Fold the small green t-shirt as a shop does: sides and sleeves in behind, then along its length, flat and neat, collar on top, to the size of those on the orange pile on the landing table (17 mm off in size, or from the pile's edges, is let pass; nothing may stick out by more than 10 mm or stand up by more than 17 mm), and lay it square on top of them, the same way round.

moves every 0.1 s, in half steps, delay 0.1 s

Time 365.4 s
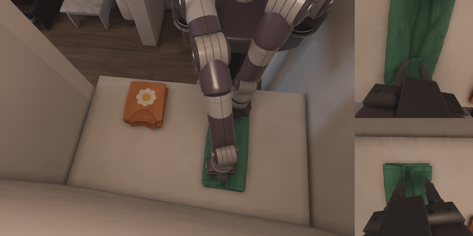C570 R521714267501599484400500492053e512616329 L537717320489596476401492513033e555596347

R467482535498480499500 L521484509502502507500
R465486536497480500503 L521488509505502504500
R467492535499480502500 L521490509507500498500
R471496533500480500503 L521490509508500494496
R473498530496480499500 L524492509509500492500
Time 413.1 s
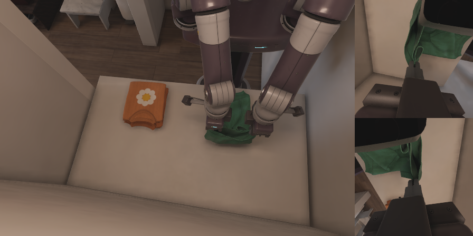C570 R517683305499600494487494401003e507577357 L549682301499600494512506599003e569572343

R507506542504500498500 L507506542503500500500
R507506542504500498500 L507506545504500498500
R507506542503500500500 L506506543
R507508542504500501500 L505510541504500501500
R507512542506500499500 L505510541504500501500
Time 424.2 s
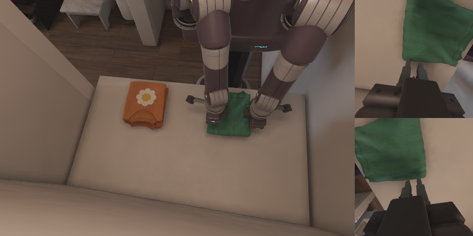C570 R518713319500600501487501401017e511593349 L555713315500600501513499599019e564588332

R495532478 L500532474
R497532487 L500532487
R498532493 L499532494
R500532497 L500532497
R501532498 L500532500
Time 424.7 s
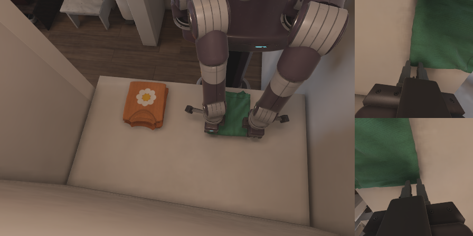C570 R516722314500600501487501401017e510601343 L555721309500600501513499599019e564597327

R501528498 L502530501
R499526502 L502526501498500499497
R499520502 L499520502
R500516503 L499516502499500502491
R500512503 L499512502
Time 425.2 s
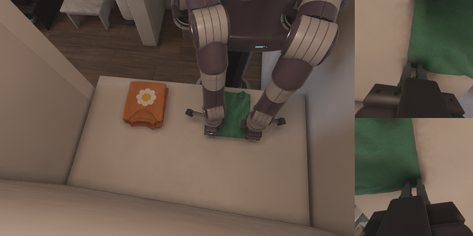C570 R516728313500600500487500401017e511607341 L555728309500600500513500599009e562603325

R500510503 L502510501500500500509
R500510503
hold
hold
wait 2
R500494503 L502492504
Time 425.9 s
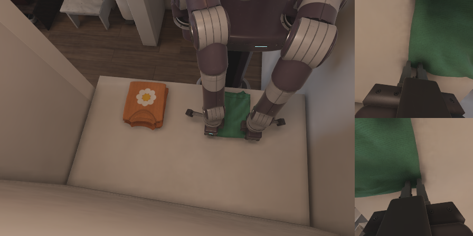C570 R517729313500600500487500401017e511608340 L555729309500600500513500599017e563604324

R500480503 L501478506501500498500
R504466501 L496466505
R510456500 L489460504
R520468498500498500500 L482470503
R525490497 L479490504
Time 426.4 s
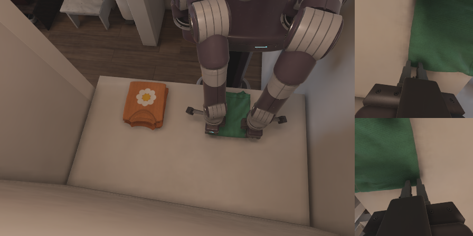C570 R517722313500600500487500401017e511602343 L554722310500600500513500599018e563598327

R521512496 L480512502
R514526499 L487528503
R507536501 L495536503
R503540500 L499536502
R500532500 L500528500
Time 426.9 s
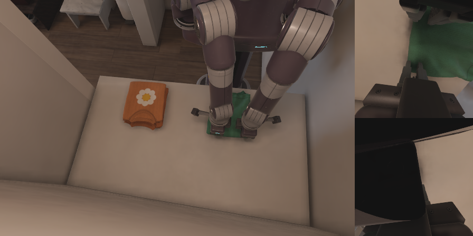C570 R522725312500600500488500401017e514605342 L550725310500600500513500599018e559601327

R499520502 L502520501
hold
R500508503
hold
R500506503 L499506502
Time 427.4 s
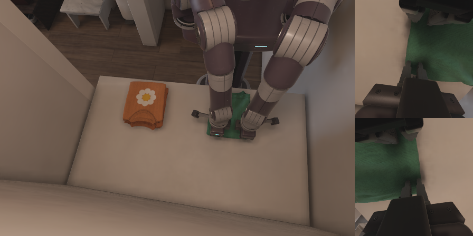C570 R522729312500600500488500401017e515608340 L550728310500600500513500599018e559605326

R500494503 L500494500
R497480503 L500480500
R491466505 L493466502
R482454509 L486458504
R474456513 L477470502
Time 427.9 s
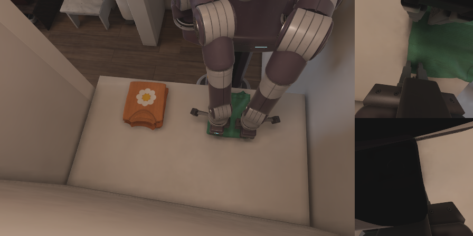C570 R521723313500600500488500401017e514604342 L549723310500600500513500599018e559601327

R469464516 L472490503
R472474516 L475512503
R477482515 L483528502
R476486517 L492536501
R475486521 L499536502
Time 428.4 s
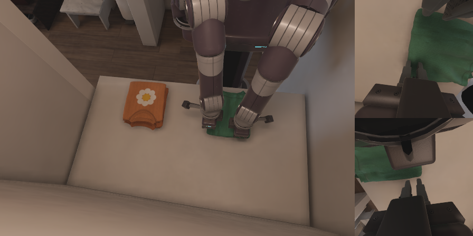C570 R514715316500600500488500401017e509595346 L543724310500600500513500599018e555600329

R474486525 L500528503
R473486530 L500518503
R473488532 L502510501
R475492534 L502508501
R478494536
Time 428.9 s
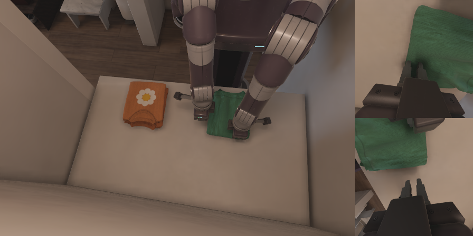C570 R507711324500600500488500401017e504590350 L543728310500600500513500599018e554605328

R480494538 L502506501
R484496539 L502494501
R488498537 L499480502
R491500534 L493466502
R493500528 L487460503
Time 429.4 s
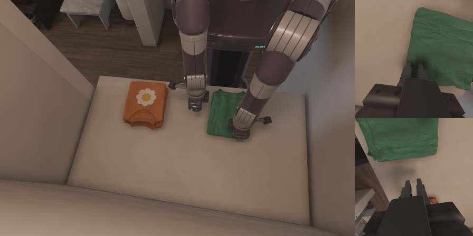C570 R502709333500600500488500401017e501586355 L542725310500600500513500599018e555603328

R496500517 L478472505
L469490503
L473512501
L483528502
L493536502
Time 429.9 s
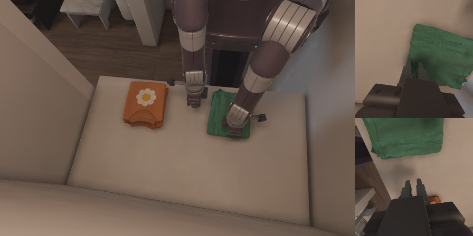C570 R501709336500600500488500401017e500585357 L536722311501600500513500599018e552600332

L499536502
L502528501
L502518501
L502510501
hold
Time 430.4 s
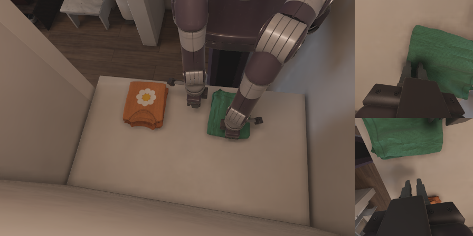C570 R501709336500600500488500401017e500585357 L536729311500600500513500599018e550606330

hold
L500502500
L502492501
L499478502
L493464502
L487460503
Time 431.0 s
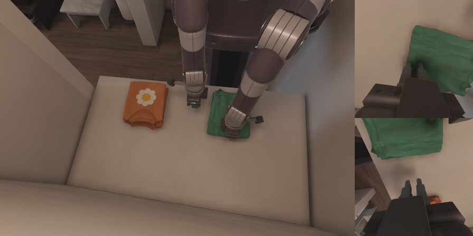C570 R501709336500600500488500401017e500585357 L535725311500600500513500599018e550604331

L476472504
L469490506
L473512504
L485528503
L495536503
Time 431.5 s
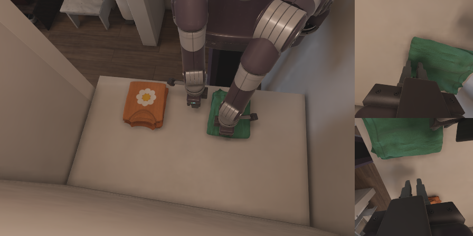C570 R501709336500600500488500401017e500585357 L529722312501600500513500599018e548601334

L499536502
L500528500
L500518500
L502510501
hold
